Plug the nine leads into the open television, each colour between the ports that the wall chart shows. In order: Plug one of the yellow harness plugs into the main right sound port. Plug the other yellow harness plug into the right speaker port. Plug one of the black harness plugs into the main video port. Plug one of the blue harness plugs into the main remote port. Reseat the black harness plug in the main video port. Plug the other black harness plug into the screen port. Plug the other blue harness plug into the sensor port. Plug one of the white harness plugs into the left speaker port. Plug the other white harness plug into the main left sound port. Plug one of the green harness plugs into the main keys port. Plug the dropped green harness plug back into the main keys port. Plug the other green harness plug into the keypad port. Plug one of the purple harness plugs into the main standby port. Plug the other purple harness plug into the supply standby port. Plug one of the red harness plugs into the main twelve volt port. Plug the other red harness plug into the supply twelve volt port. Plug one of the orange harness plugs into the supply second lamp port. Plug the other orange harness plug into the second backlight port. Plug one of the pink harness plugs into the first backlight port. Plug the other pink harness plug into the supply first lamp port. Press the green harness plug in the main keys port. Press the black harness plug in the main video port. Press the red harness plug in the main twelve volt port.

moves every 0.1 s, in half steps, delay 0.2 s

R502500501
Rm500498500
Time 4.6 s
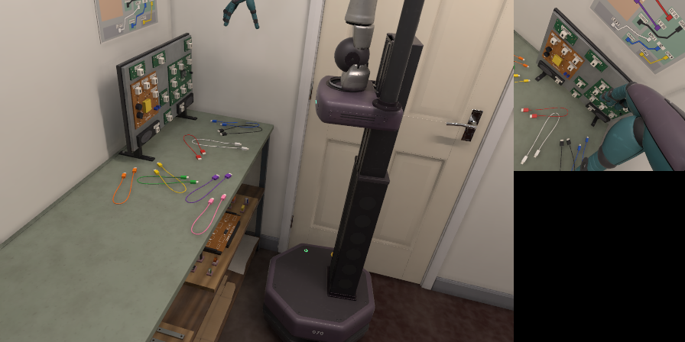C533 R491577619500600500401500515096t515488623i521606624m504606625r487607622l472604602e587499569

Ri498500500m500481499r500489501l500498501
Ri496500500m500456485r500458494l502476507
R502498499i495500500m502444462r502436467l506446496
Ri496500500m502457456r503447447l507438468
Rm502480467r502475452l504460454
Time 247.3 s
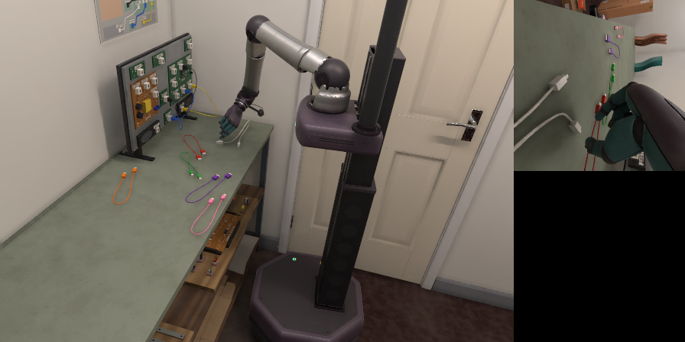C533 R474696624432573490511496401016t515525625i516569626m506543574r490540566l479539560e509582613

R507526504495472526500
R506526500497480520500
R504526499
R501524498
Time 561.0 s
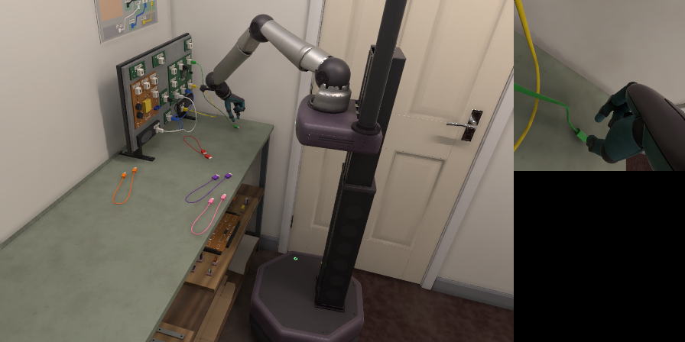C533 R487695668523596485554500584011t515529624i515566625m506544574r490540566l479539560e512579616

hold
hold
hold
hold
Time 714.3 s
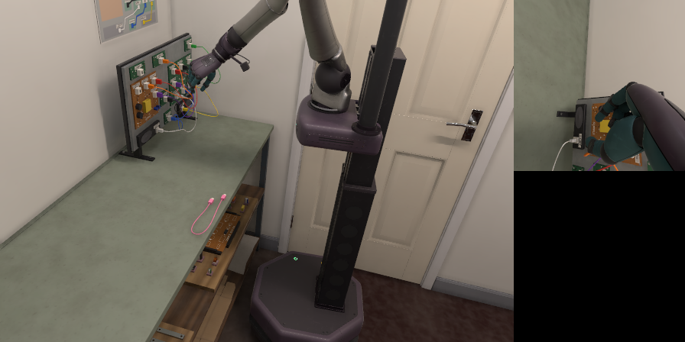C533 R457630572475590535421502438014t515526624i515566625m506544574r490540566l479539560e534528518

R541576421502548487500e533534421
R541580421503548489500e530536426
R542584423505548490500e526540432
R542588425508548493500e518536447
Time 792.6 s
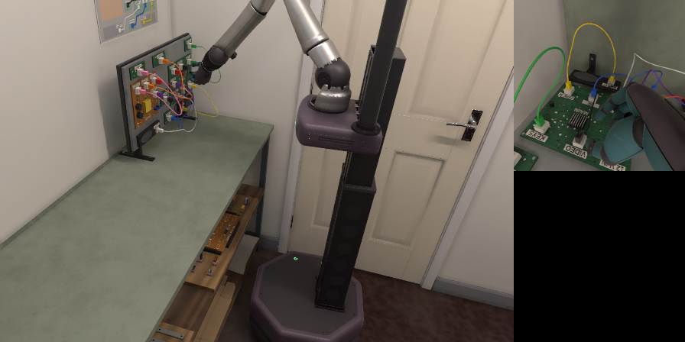C533 R442635652434505575507600500022t515521624i515573625m507544574r490540566l479539560e525535592

R555426398499496504500
R547420390499496504500
R537418387499496504500
R530416385499494504500
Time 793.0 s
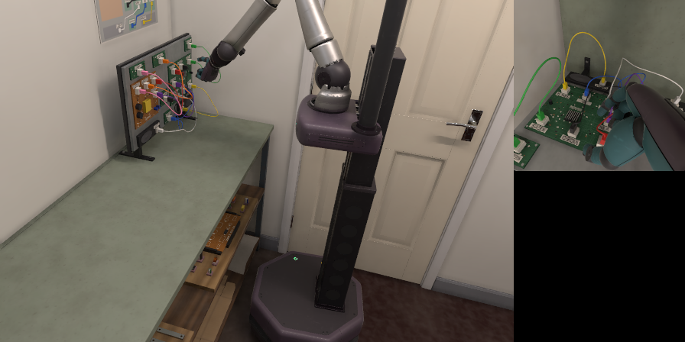C533 R451625639432504573506600500030t515516624i515578625m507544574r490540566l479539560e535525582

R523414382499494504500
R520414384499494504500
R518414384497494505500
R514416385
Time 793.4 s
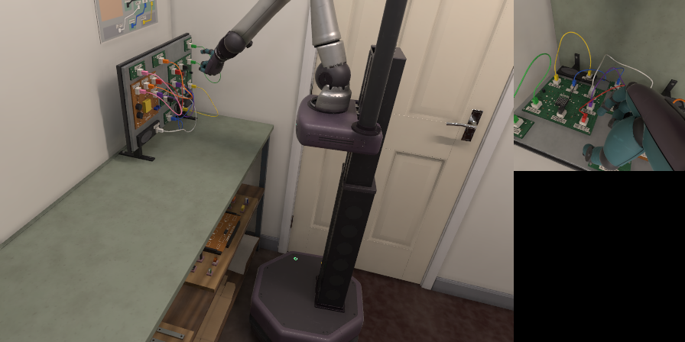C533 R456612620430502571503600500030t515516624i515578625m507544574r490540566l479539560e548517568

R513424398499496502500
R510438416499496502500
R509460445
hold
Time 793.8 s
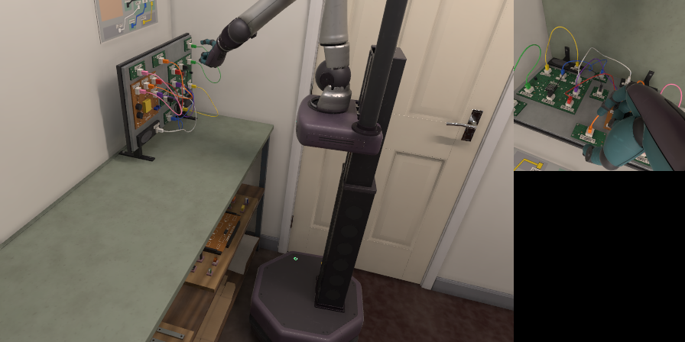C533 R457599602428502569501600499030t515516624i515578625m507544574r490540566l479539560e560513559

hold
hold
hold
hold
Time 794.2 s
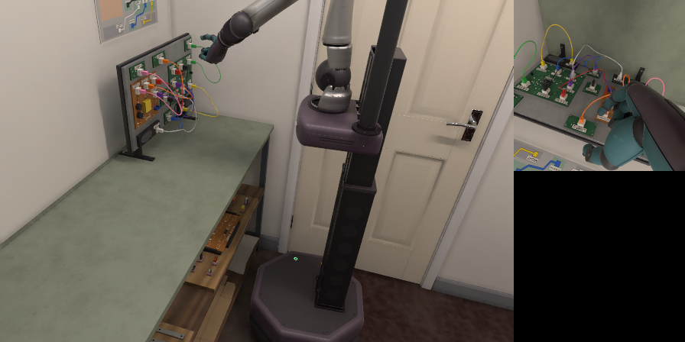C533 R458595597427501569501600499030t515516624i515578625m507544574r490540566l479539560e563513557

hold
hold
R501500504
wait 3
R502498501
hold
hold
R494514516t500506500i500495500
R483530532
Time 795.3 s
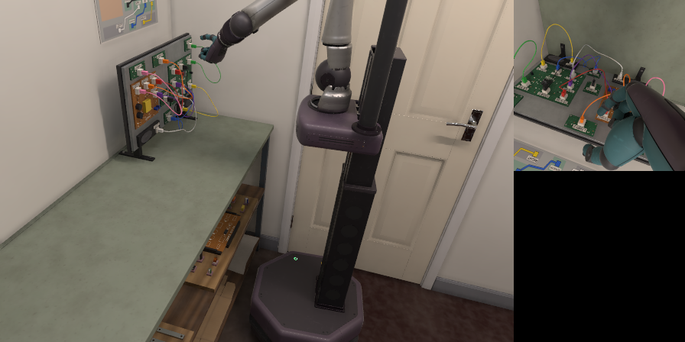C533 R458595597427501569501600499030t515516624i515578625m507544574r490540566l479539560e562513557

R471552557
R461568572t500504500i500496500
R458580582502500501500t500499500i499500500
R456584584t500506499i500493499m500500499r500501499l500500499
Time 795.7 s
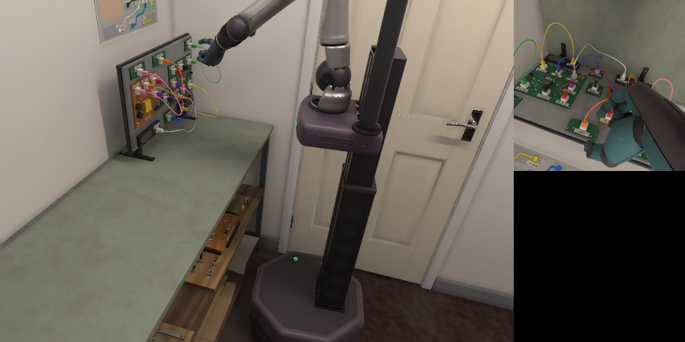C533 R454602604427501569501600499021t515522624i515573625m507544574r490540566l479539560e554514562

R456584584t500502500i500497500m499500500r500501500l501500500
R456584584t501508499i501492499m500500499r500500499l500500499
R454584585500500500500t500500501i500501501m500500501r500500501l500500501
R454584585t501507499i501492499m500500499r500500499l500500499
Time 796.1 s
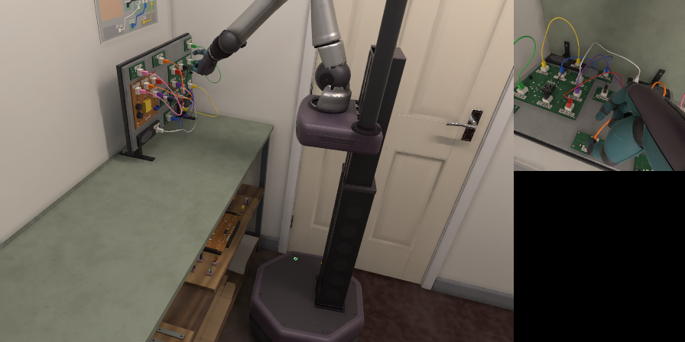C533 R446615618428500569500600500015t515525624i515568625m506544574r491540565l479539559e538521573

R452582585t499497501i499503501m500500501r500500501l500500501
R454580585
R458570575501500502500
R464556563t500498500
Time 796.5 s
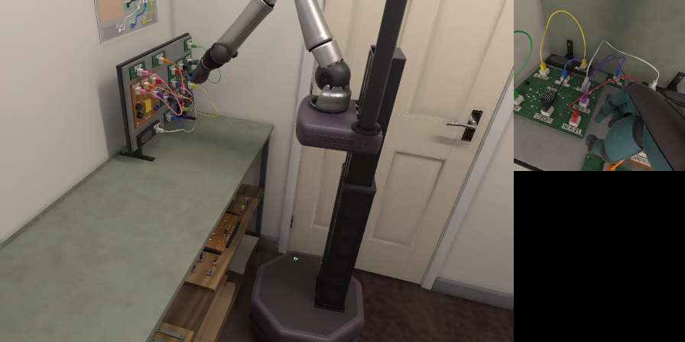C533 R438629631428500569501600500014t515526624i515567626m506543574r491540566l479539560e526531584

R478534540
R490516522500500500500
hold
hold
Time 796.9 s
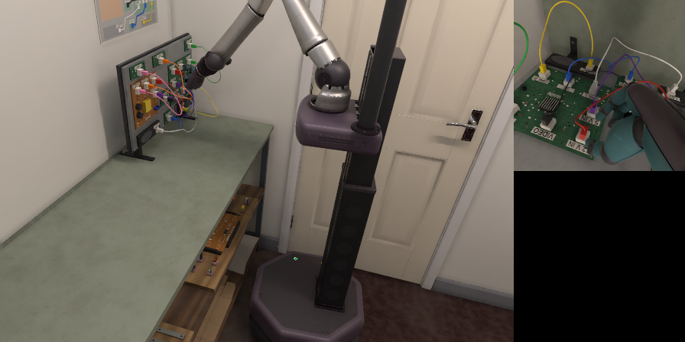C533 R433636640428500569500600500017t515525624i515569626m507544575r491540566l479539560e521538591

R502498499
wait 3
R501496498
hold
hold
R503498497
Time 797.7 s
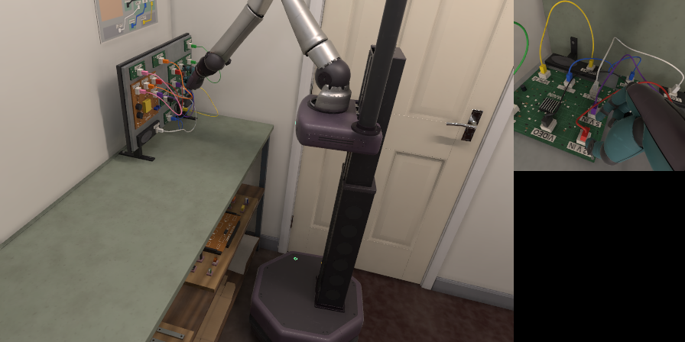C533 R433636640428500569500600500017t515524624i515569626m507544575r491540566l479539560e521538591

hold
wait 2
R484502511501506502500
R470502524499512504500
R461502530
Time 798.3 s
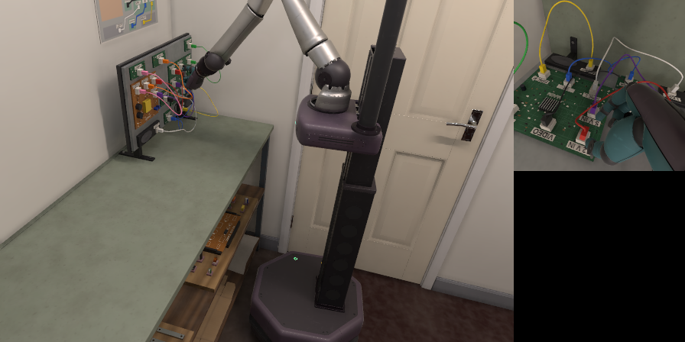C533 R433636640428500569500600500017t515524624i515569626m507544575r491540566l479539560e520538591

R467502531t500505500i500493500
R479500521501502502500
R489498514t500505500i501493500
Rt500504500i501493500
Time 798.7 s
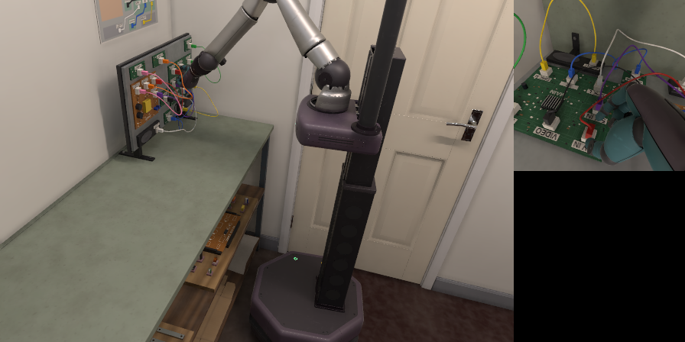C533 R427637644432499573498600500013t515526624i515566626m507544575r491540566l479539560e516542591

Rt500504500i501493500
Rt500504500i500498499
Rt500505498i501492497m500500499l500500499
Rt501515495i503483493m500500497r500500497l500500497
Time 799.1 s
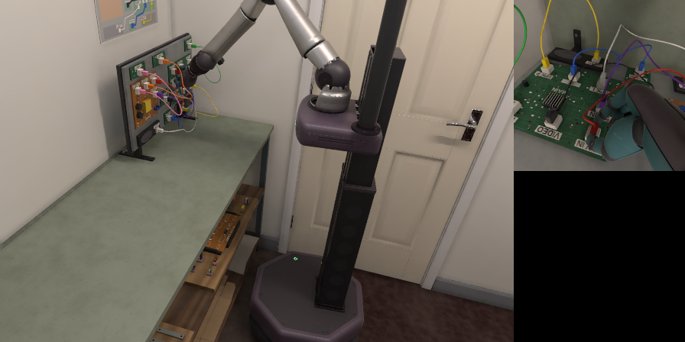C533 R426637645432499573498600500007t515530625i516560627m507544575r491540566l479539560e516543592

Rt503523491i505473489l501500497
Rt503525490i505472487m500500497
Rt503525490i505473488m500500497r500500497l501501497
Rm500500497
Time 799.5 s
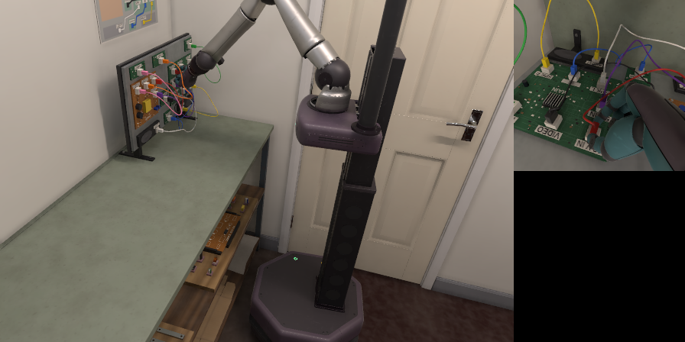C533 R426637646432499573498600500004t515532624i516559626m507544572r491540564l479539557e516543592

Rm500500497r499500497
Rm500500497r499500497l500500498
hold
R504498501499498498500m500500497r500501497l500500498
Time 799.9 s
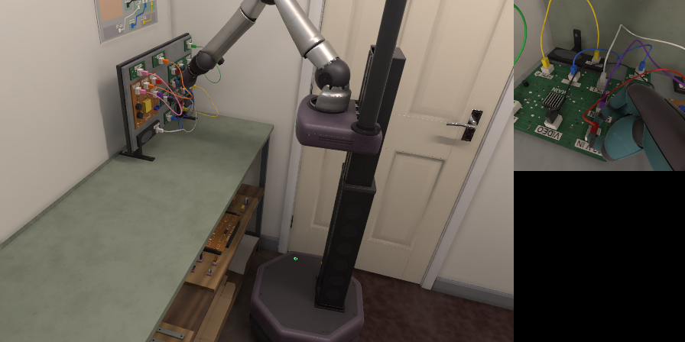C533 R426637646432499573498600500004t515532624i516559626m507544568r490540560l479540554e516543592

R507496502496490495500
R505496503496488493500m500500497r500501498l500501498
R501494504496490493500
R497496503500496492500
R494496502m500501498r500501499l500501499
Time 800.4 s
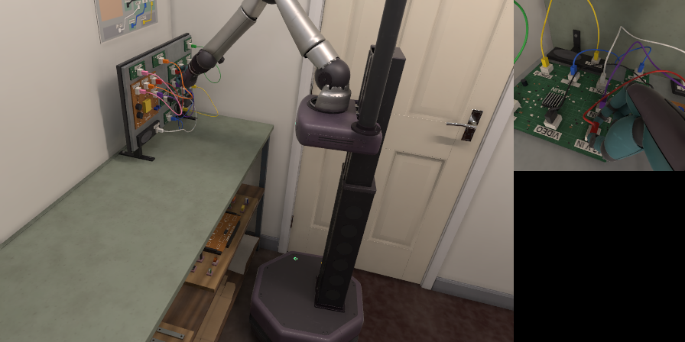C533 R426636646429502570501600498004t515532624i516559626m507544565r490541557l478541552e517541591

R492496500503500495500
R494496502501500496500
R494496502r500502499
hold
